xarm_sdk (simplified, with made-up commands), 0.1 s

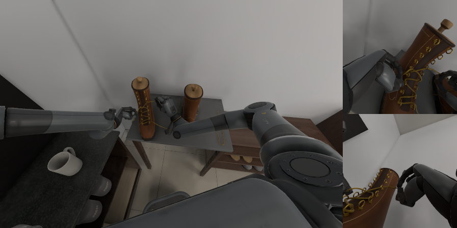R 621 -67 175, 84 54 -9, 15 -6 99, 0, tips 17 38 108, 24 51 110, 6 44 65, -13 42 58. L 602 58 120, 17 -87 -46, -94 -28 19, 0, tips 17 -39 108, 24 -50 109, 6 -44 65, -13 -42 58. Base. Camera 125 -21 630, 62 -17 -76, -27 -96 0
right.set_servo_cartesian([621.4, -67.5, 175.4, 95.3, -7.6, 121.8])
right.set_gripper_position(0)
right.move_thumb(17.3, 38.1, 108.2)
right.move_index(24.3, 51.4, 109.6)
right.move_middle(5.6, 44.0, 65.4)
right.move_ring(-13.4, 42.0, 58.1)
left.set_servo_cartesian([602.3, 58.1, 120.2, 157.7, -60.4, -53.5])
left.set_gripper_position(0)
left.move_thumb(17.1, -38.6, 108.1)
left.move_index(24.2, -49.8, 109.4)
left.move_middle(5.6, -44.0, 65.1)
left.move_ring(-13.4, -42.0, 58.0)
base.move(0.0, 0.0, 0.0)

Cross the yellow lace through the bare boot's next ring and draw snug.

right.move_thumb(18.3, 43.8, 105.1)
right.move_index(24.3, 45.9, 106.4)
right.move_middle(5.6, 44.0, 65.8)
right.move_ring(-13.2, 41.3, 58.7)
left.move_thumb(17.9, -43.3, 106.0)
left.move_index(24.2, -45.0, 106.4)
left.move_middle(5.6, -44.0, 65.0)
left.move_ring(-13.2, -41.3, 58.1)
